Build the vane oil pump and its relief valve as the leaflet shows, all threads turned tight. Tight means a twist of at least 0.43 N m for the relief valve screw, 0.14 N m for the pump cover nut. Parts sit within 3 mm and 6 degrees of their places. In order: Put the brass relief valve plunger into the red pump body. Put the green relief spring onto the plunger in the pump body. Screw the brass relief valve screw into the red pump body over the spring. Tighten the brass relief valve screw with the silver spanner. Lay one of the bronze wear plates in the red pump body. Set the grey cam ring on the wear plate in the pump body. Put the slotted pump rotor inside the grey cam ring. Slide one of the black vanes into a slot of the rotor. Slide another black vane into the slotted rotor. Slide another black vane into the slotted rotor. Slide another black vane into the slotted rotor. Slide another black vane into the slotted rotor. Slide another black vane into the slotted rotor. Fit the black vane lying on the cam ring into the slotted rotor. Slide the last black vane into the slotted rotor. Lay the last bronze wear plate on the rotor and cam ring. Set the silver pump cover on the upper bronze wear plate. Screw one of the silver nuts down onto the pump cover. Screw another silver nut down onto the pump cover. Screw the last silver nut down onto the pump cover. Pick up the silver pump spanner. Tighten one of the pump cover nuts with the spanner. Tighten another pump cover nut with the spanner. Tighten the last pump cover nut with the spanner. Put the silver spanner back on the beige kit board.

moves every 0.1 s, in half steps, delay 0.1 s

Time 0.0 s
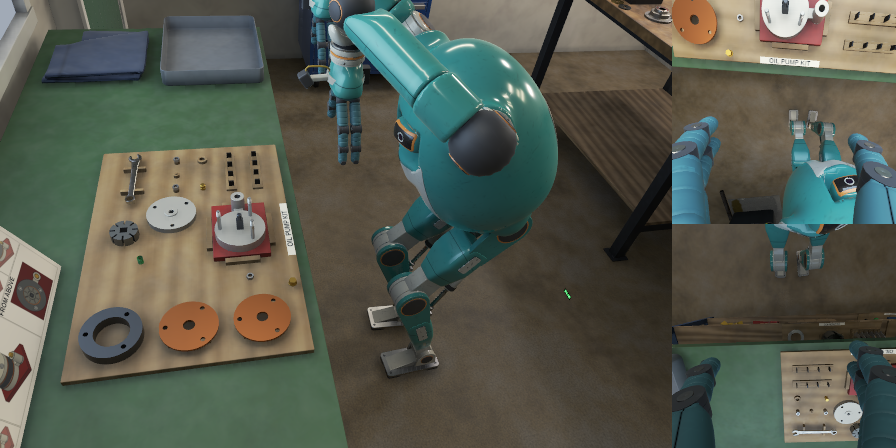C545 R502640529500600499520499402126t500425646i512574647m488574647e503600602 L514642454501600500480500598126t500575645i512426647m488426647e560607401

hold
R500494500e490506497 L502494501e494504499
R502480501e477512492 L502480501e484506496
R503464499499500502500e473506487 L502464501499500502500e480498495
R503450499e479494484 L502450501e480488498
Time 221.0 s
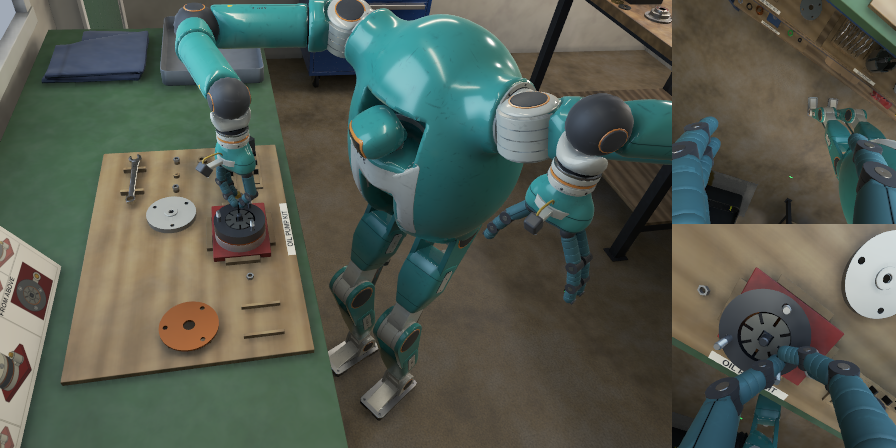C545 R464684449502600499425502566007t500492646i512502643m488531647e437626519 L584641378500600500435500576126t500575645i512426647m488426647e655595396

R500510500
hold
Ri500501500
hold
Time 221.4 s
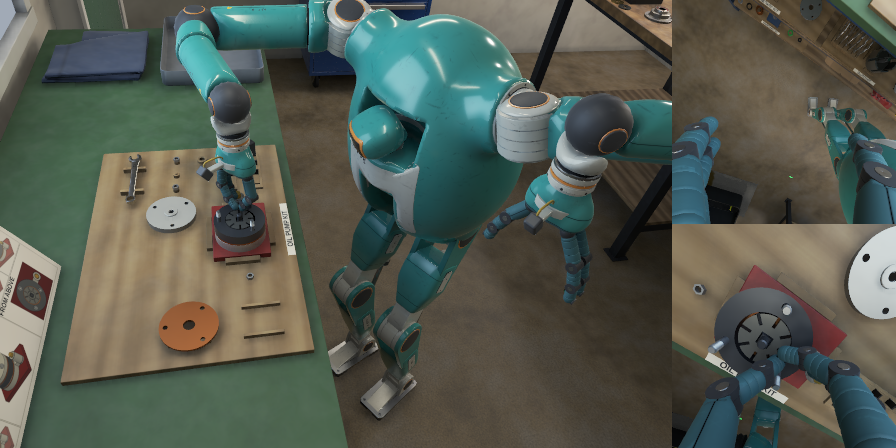C545 R464685449502600499425502566007t500493646i512502643m488531647e437626519 L584641378500600500435500576126t500575645i512426647m488426647e655595396

Ri500501500
Rt500492501i500510503
Rt500486500i500515503
R500500500t500488499i500516504
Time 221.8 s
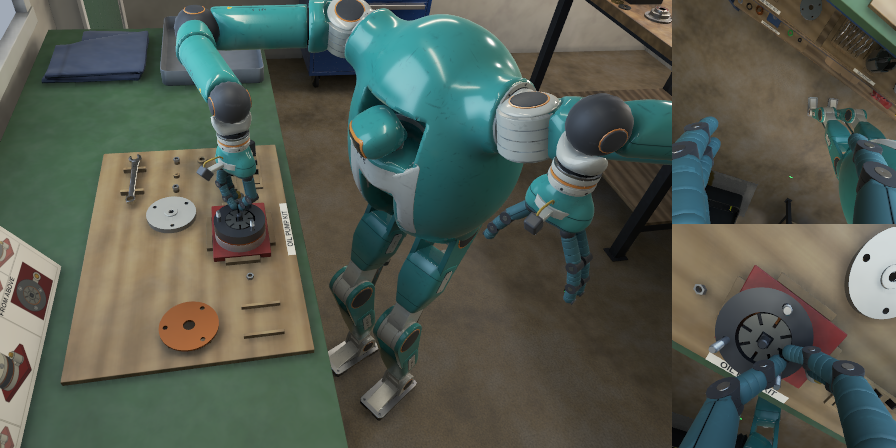C545 R464685449502600499425502566015t500489646i512512646m488531647e437626519 L584641378500600500435500576126t500575645i512426647m488426647e655595396

Rt500491500i500508502
Rt500499500i500498500
Rt500502500i500494499
Ri500494499
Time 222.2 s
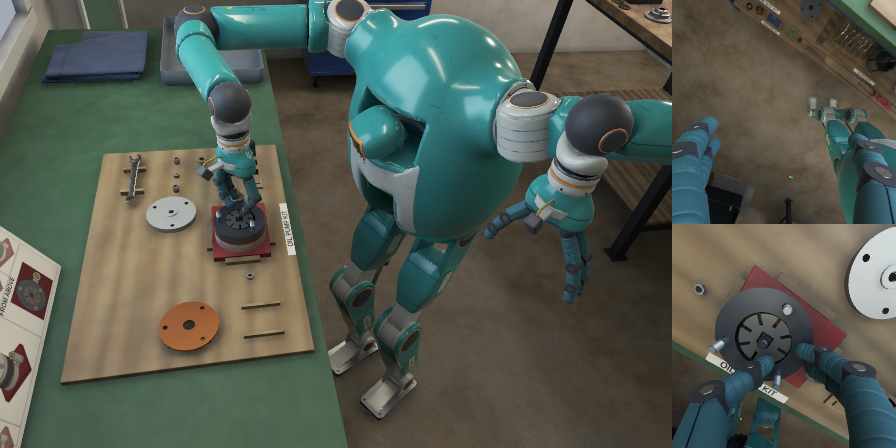C545 R464685449502600499425502566024t500482646i512517647m488531647e437626519 L584641378500600500435500576126t500575645i512426647m488426647e655595396

Ri500496499
hold
hold
R499470504e499476504
R497446510500496500500
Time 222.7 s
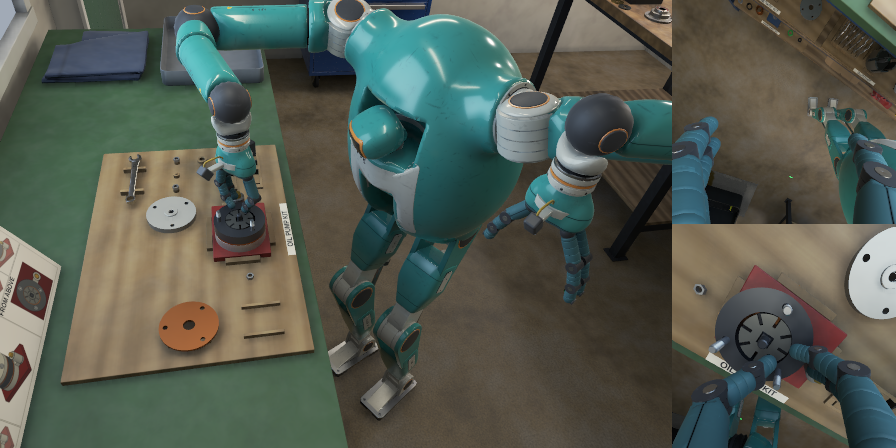C545 R464685449502600499425502566021t500484645i512513646m488531647e437625519 L584641378500600500435500576126t500575645i512426647m488426647e655595396

R490452530499468502500
R484478554499440502500
R480498569500424500500
R478510575500420500500
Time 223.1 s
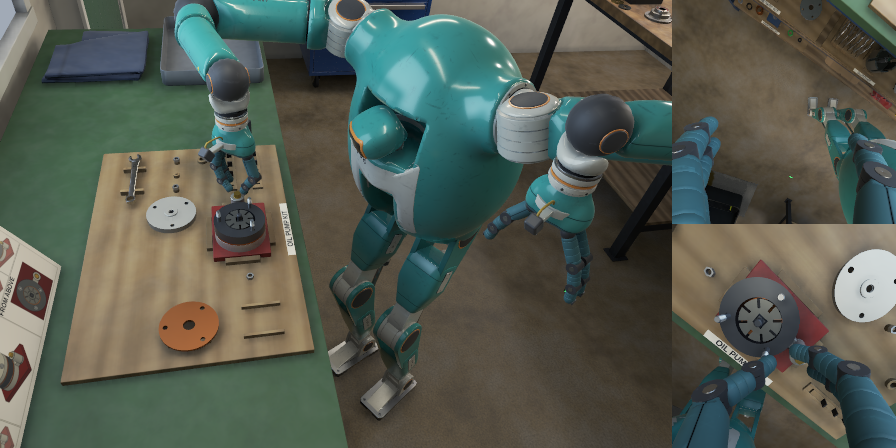C545 R462676457501600499409501542021t500484645i512513646m488531647e436620529 L584641378500600500435500576126t500575645i512426647m488426647e655595396

R477516573500420500500
R477520573500422500500
R479526571500424500500
R480532569499426502500e518490575
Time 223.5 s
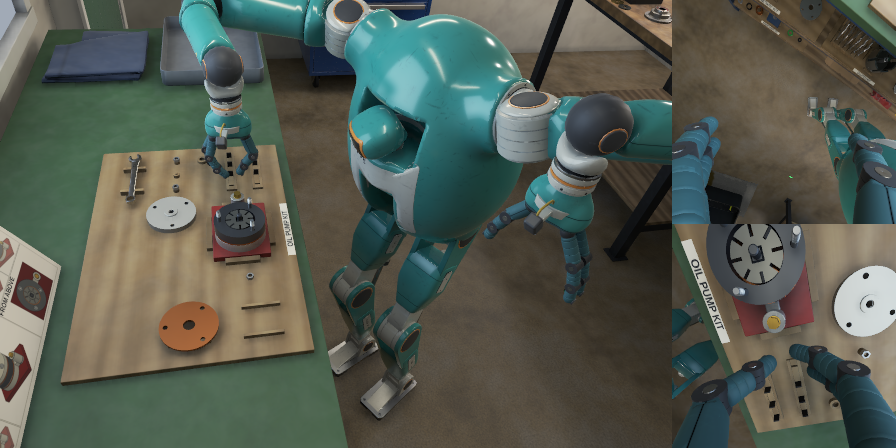C545 R457680473501600500401501485021t500484645i512513646m488531647e438620547 L584641378500600500435500576126t500575645i512426647m488426647e655595396

R481536565499428502500
R481540565500430500500
R482544561500434500500
R483540556500440500500
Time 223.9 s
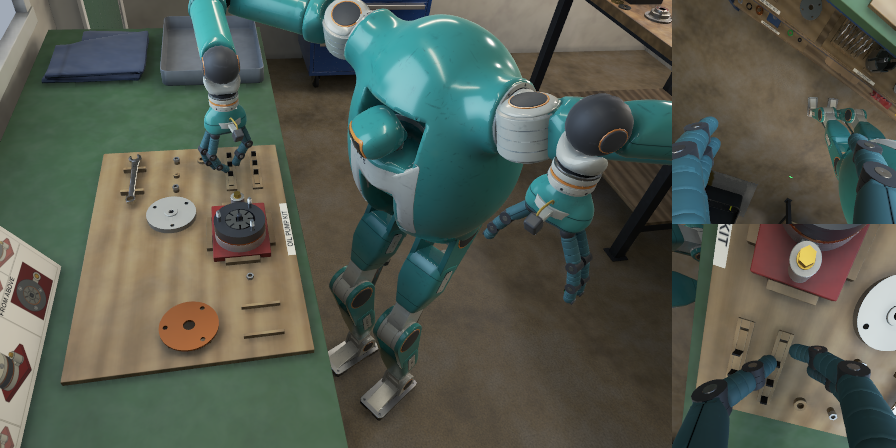C545 R453688487500600500422500438021t500484645i512513646m488531647e442618562 L584641378500600500435500576126t500575645i512426647m488426647e655595396

R491524535500462500500
hold
hold
hold
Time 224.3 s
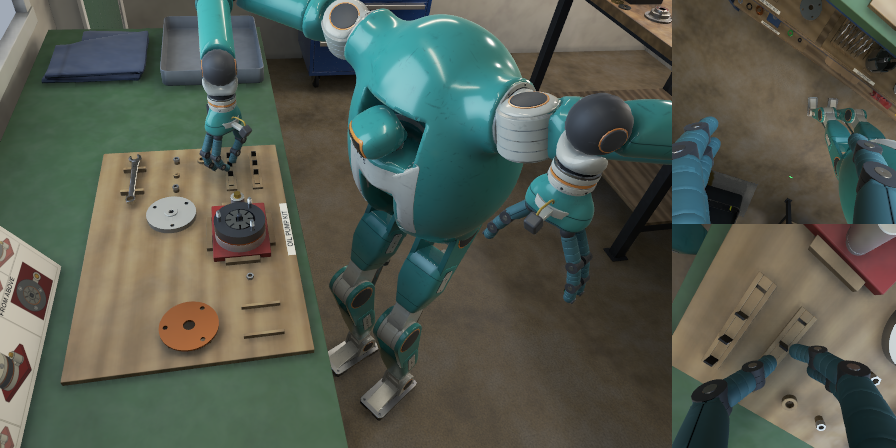C545 R451692493500600499438500422021t500484645i512513646m488531647e444618566 L584641378500600500435500576126t500575645i512426647m488426647e655595396

R499514498500500500500
R499526498
R500530500
R500524500
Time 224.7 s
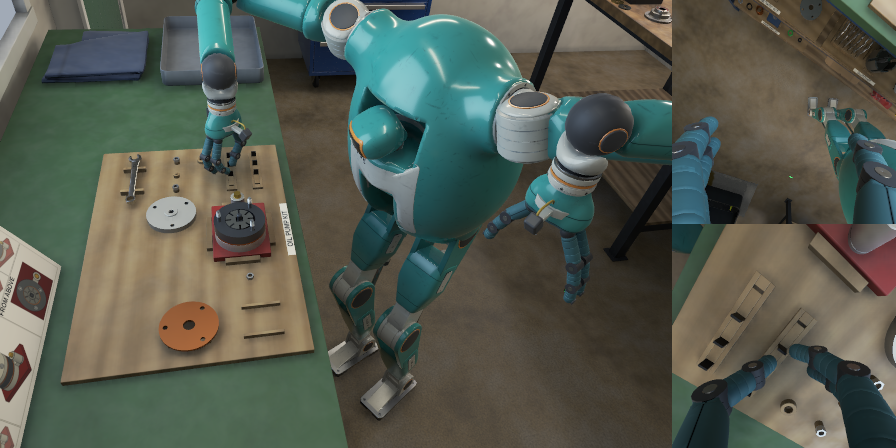C545 R451696493500600500438500422021t500484645i512513646m488531647e444620565 L584641378500600500435500576126t500575645i512426647m488426647e655595396

R501514498
hold
R500500500500498500500
hold
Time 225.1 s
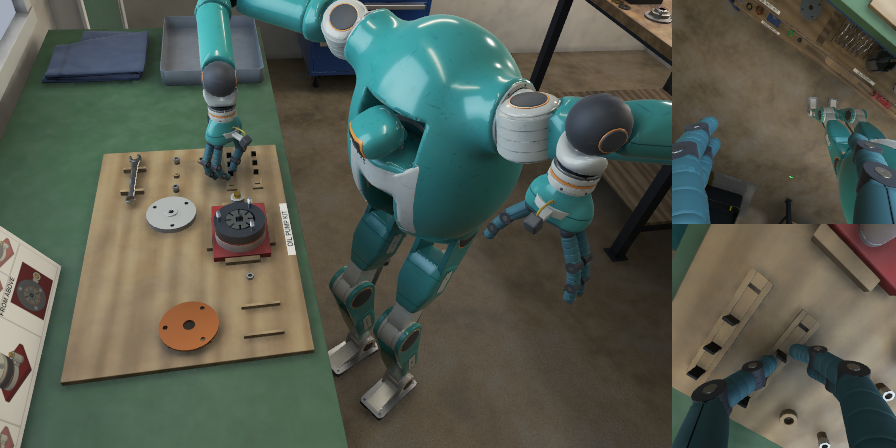C545 R451698493500600500438500421021t500484645i512513646m488531647e444621564 L584641378500600500435500576126t500575645i512426647m488426647e655595396

Rt500501501
Rt500499501i500491498
Rt500512499i500489497
Rt500516498i500490497
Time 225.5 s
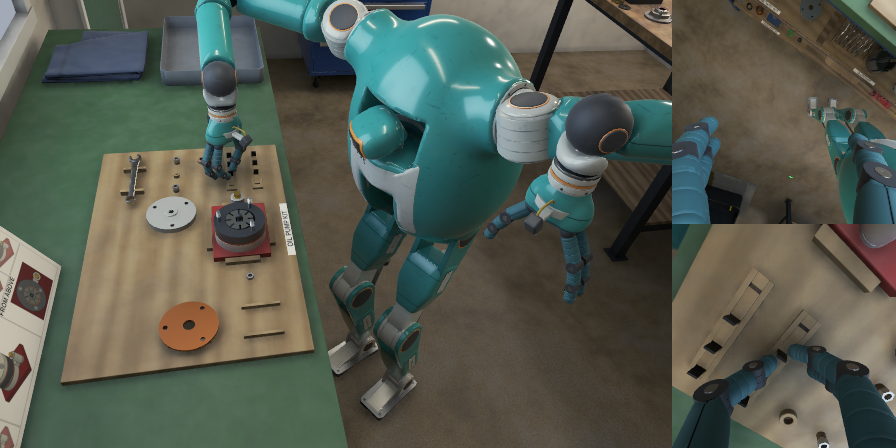C545 R451698493500600500439500421017t500485646i512508645m488531647e444621564 L584641378500600500435500576126t500575645i512426647m488426647e655595396

Rt500516498
Rt500512497i500497498
Rt500509496i500494497
Rt500506494i500490494
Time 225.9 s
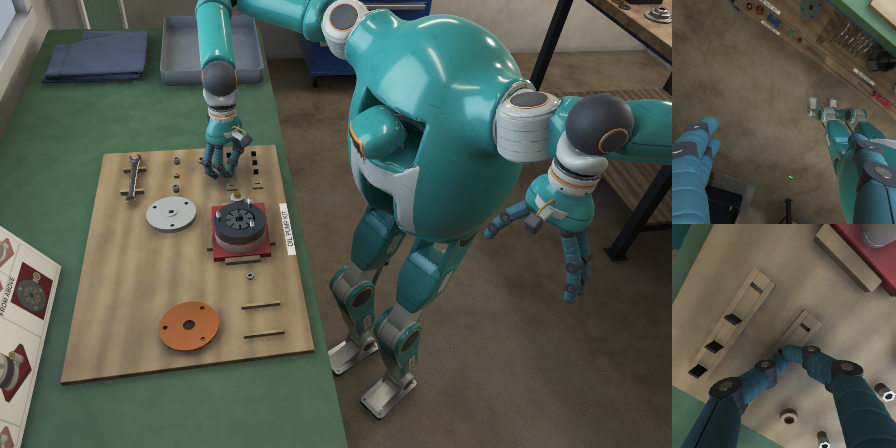C545 R451698493500600500439500421006t500496646i512507645m488531647e444621565 L584641378500600500435500576126t500575645i512426647m488426647e655595396

Rt500502493i500486492
Rt500498494i500483491
Rt500498494i500483491
hold
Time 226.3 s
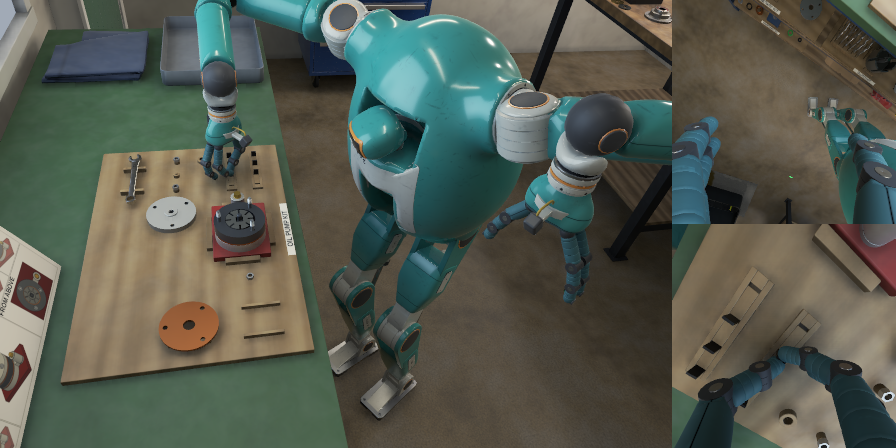C545 R451698492500600499439500421009t500490642i512501641m488531647e444621564 L584641378500600500435500576126t500575645i512426647m488426647e655595396

hold
hold
Rt500497505i500510505
Rt500499506i500519508
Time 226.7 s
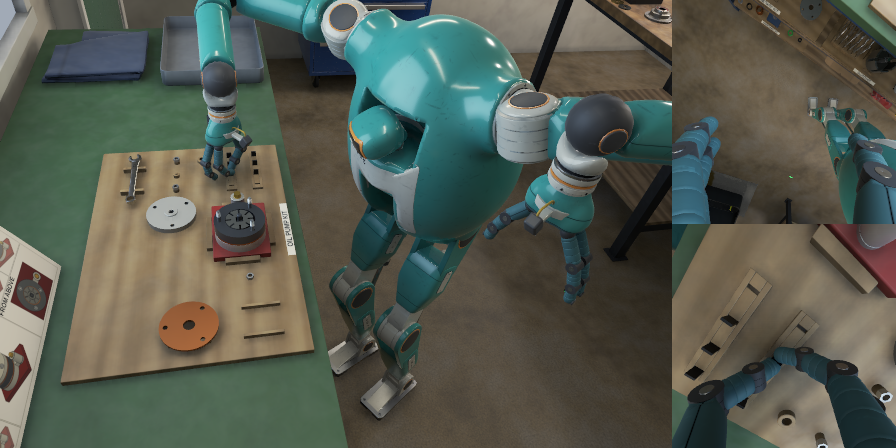C545 R451698492500600499439499421010t500488641i512499641m488531647e443621564 L584641378500600500435500576126t500575645i512426647m488426647e655595396

Rt500502505i500520508
Rt500498504i500519505
Rt500497502i500506501
Rt500493501i500501500
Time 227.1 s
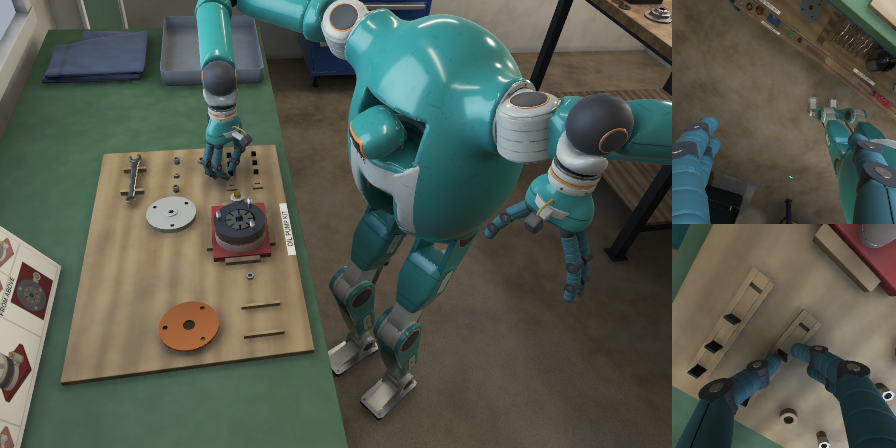C545 R451698493500600499439499421020t500487647i512518648m488531647e444621565 L584641378500600500435500576126t500575645i512426647m488426647e655595396

Rt500491499i500493498
Rt500489498i500491497
Rt500491496
Rt500497497
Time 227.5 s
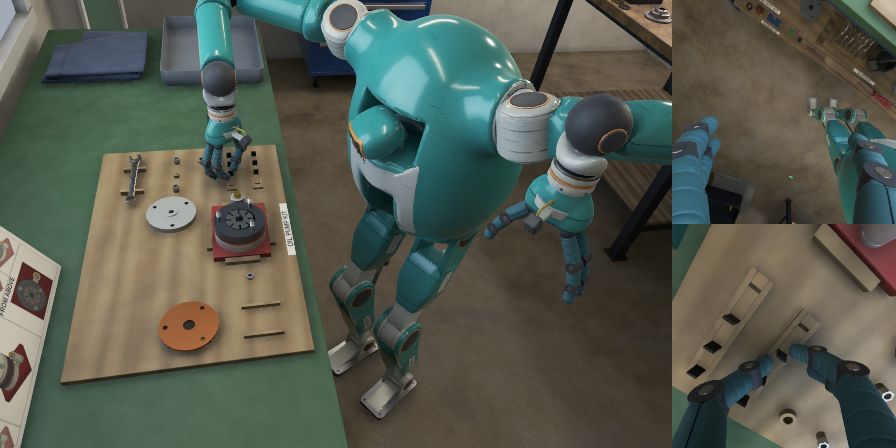C545 R451698493500600500439500421026t500477645i512511646m488531647e444621564 L584641378500600500435500576126t500575645i512426647m488426647e655595396

Rt500504500i500498499
Rt500507502
Rt500504502i500492497
Rt500513500i500493498
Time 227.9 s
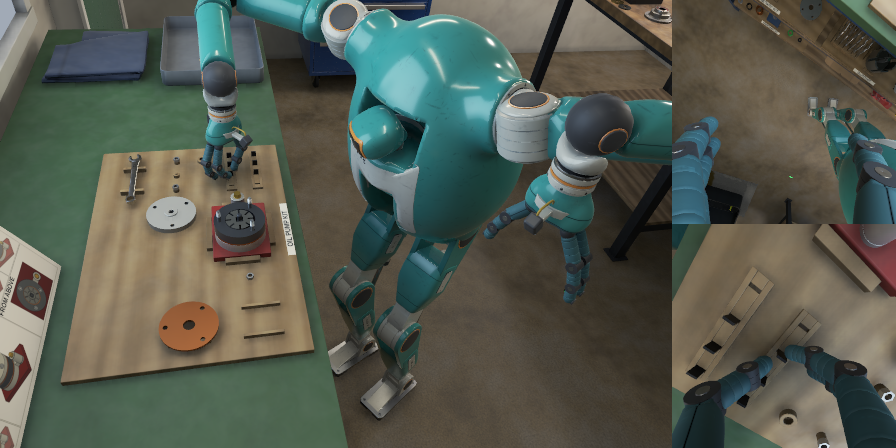C545 R451698493500600500439500421021t500481645i512508644m488531647e444621564 L584641378500600500435500576126t500575645i512426647m488426647e655595396

hold
hold
Rt500506500i500499500
Rt500507499
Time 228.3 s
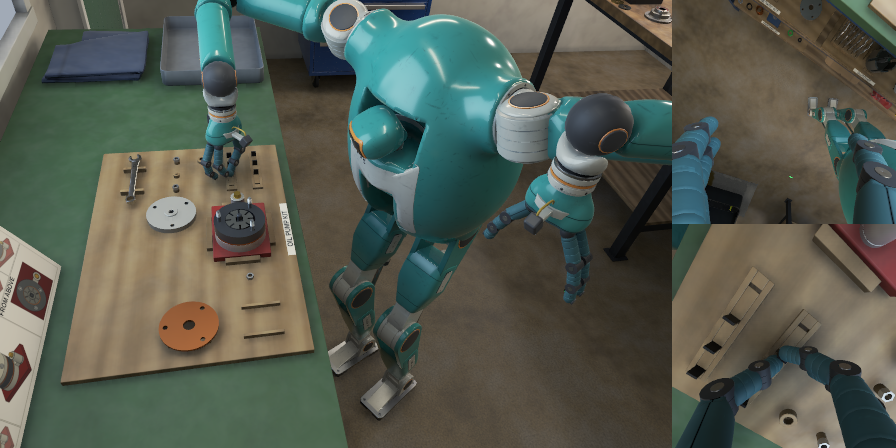C545 R451698493500600500439500421009t500491645i512504643m488531647e444621564 L584641378500600500435500576126t500575645i512426647m488426647e655595396

Rt500508498i500497499
Rt500509497i500496498
Rt500508496i500494497
Rt500507495i500493496
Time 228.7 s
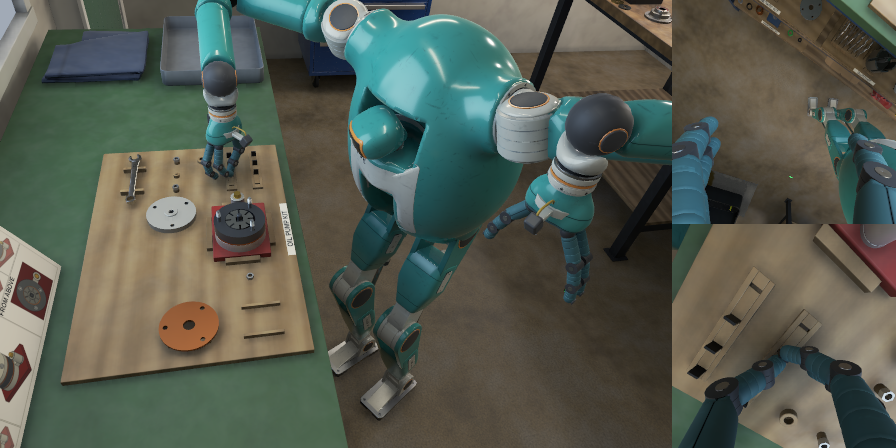C545 R451698493500600500439500421007t500494645i512504644m488531647e444621565 L584641378500600500435500576126t500575645i512426647m488426647e655595396

Rt500506495i500491495
hold
hold
R500480500
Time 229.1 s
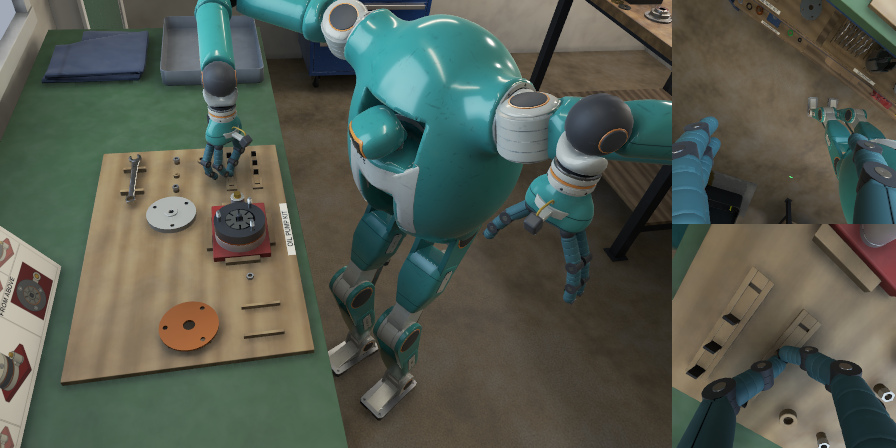C545 R451698493500600500439500421007t500493644i512503643m488531647e444621564 L584641378500600500435500576126t500575645i512426647m488426647e655595396

R501460498500498500500
R503456488500488500500
R507462479500474500500
R509470471500466500500
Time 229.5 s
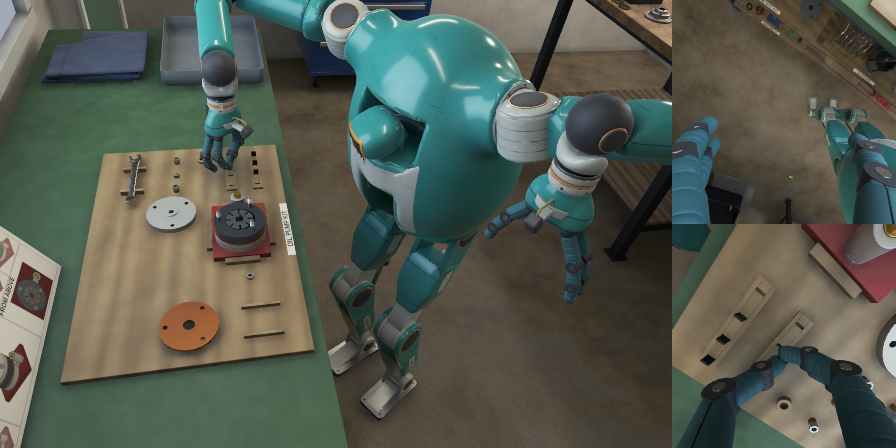C545 R452690490500600499446499416007t500493644i512503643m488531647e443618563 L584641378500600500435500576126t500575645i512426647m488426647e655595396

R510478468500462500500
R510480468500462500500e487500464
R510480468500462500500
R510480468500462500500
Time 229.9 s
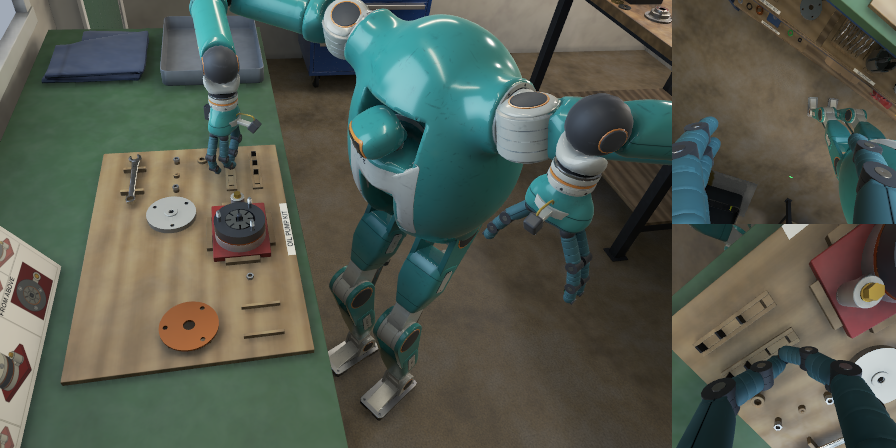C545 R454685483500600499472499404007t500493644i512503643m488531647e441618556 L584641378500600500435500576126t500575645i512426647m488426647e655595396

R510482468500462500500
R510482470500462500500
R512482468500460500500
R512484468500460500500
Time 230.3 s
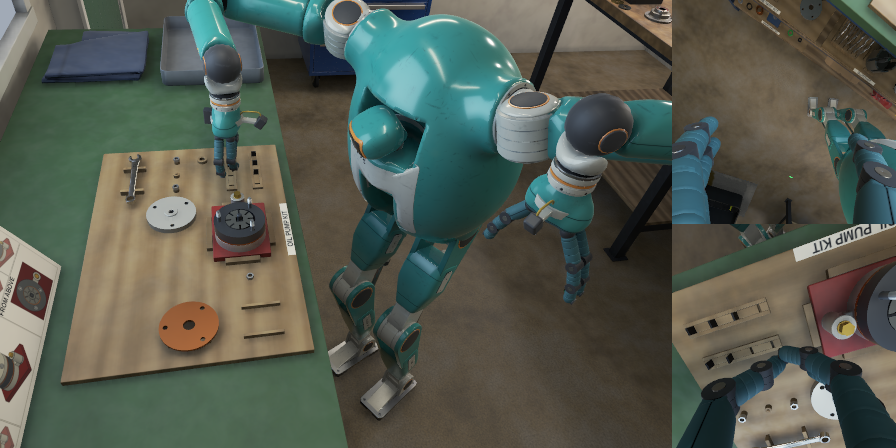C545 R456681477500600500501500400007t500493644i512503643m488531647e438620549 L584641378500600500435500576126t500575645i512426647m488426647e655595396

R510486468500462500500
R510486468500462500500
R511486466500462500500
R510488468500462500500
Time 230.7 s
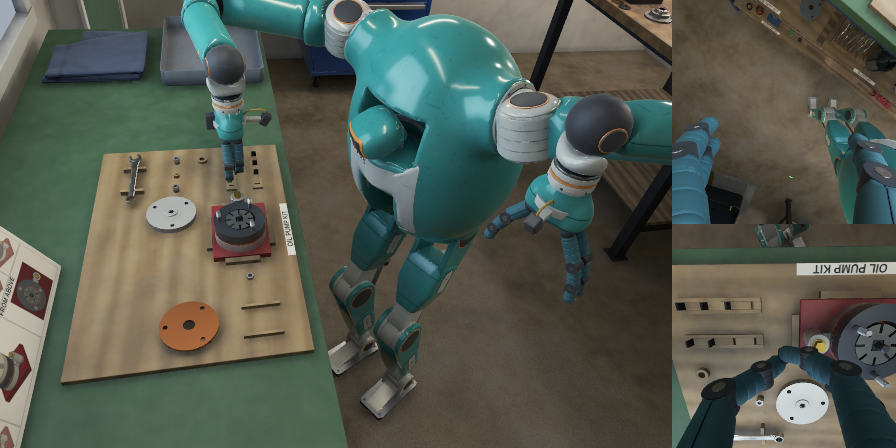C545 R459678470500600500529500404007t500493644i512503643m488531647e437621541 L584641378500600500435500576126t500575645i512426647m488426647e655595396

R510490468500462500500
R510490468499462502500
R510492470499462502500
R510494468500462500500e499496463
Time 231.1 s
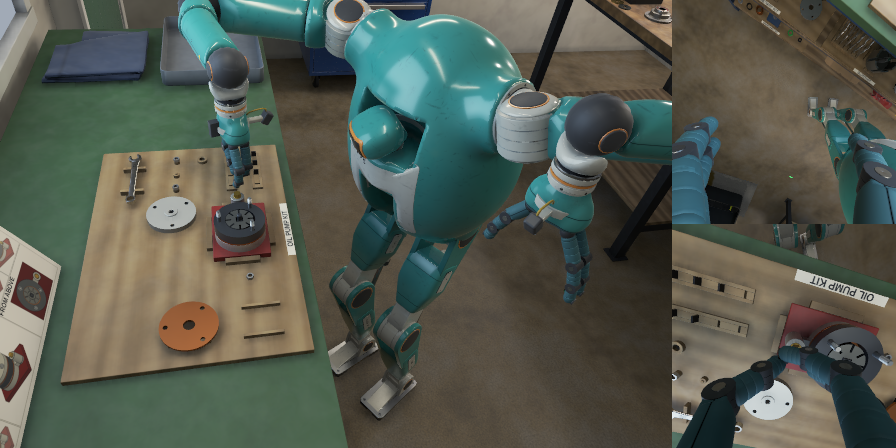C545 R461676463499600500555500416007t500493644i512503643m488531647e436621533 L584641378500600500435500576126t500575645i512426647m488426647e655595396

R512498468500462500500
R512498468500460500500
R510498468500460500500
R510498470500462500500
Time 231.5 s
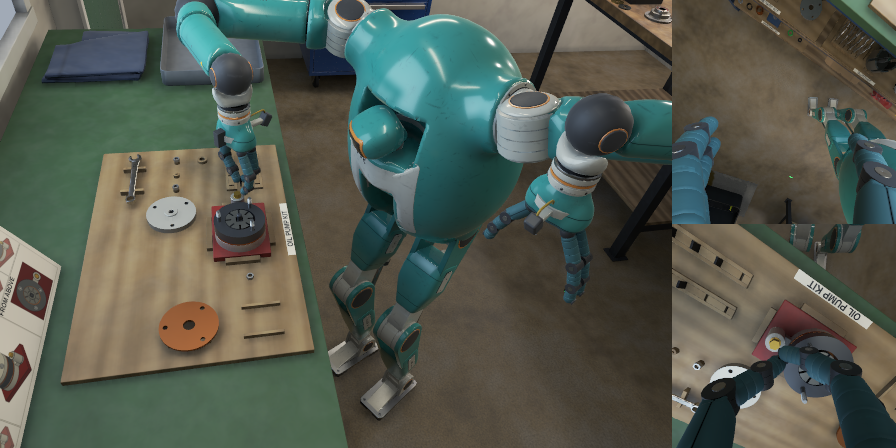C545 R464676456500600500577500436007t500493644i512503643m488531647e436621525 L584641378500600500435500576126t500575645i512426647m488426647e655595396

R510498470500462500500
R509500471500462500500
R509500473500462500500
R509500473500462500500
